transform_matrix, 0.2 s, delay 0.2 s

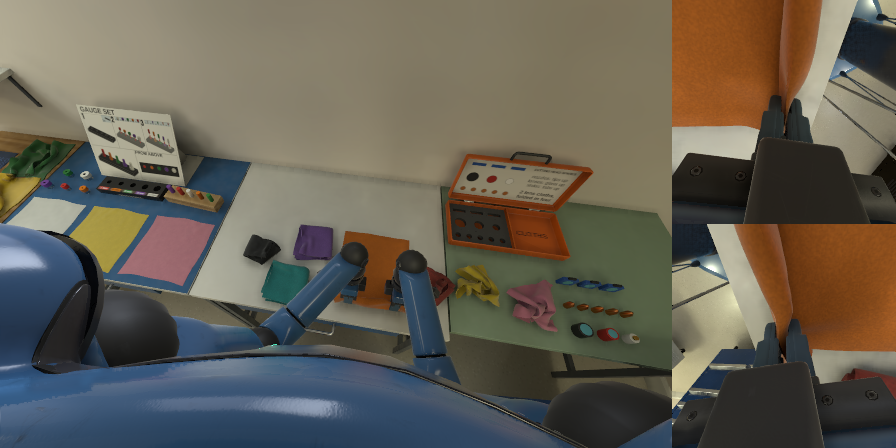R 338 -138 850, -24 0 -97, 97 0 -24, 11. L 334 12 850, -24 0 -97, -97 0 24, 8. Base. Head 10 58. Camera 98 12 1688, 52 9 -85, 17 -98 0
right matrix: 0.002 0.971 -0.240 0.338 1.000 -0.002 0.000 -0.138 -0.001 -0.240 -0.971 0.850; gripper: 0.011
left matrix: -0.001 -0.970 -0.243 0.334 -1.000 0.001 -0.002 0.012 0.002 0.243 -0.970 0.850; gripper: 0.008
base: 0.000 0.000 0.000
head: 0.174 1.013

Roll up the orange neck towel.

right matrix: 0.002 0.967 -0.256 0.338 1.000 -0.003 -0.003 -0.138 -0.004 -0.256 -0.967 0.848; gripper: 0.007
left matrix: -0.001 -0.965 -0.264 0.337 -1.000 0.001 -0.001 0.012 0.001 0.264 -0.965 0.848; gripper: 0.005
head: 0.176 1.013
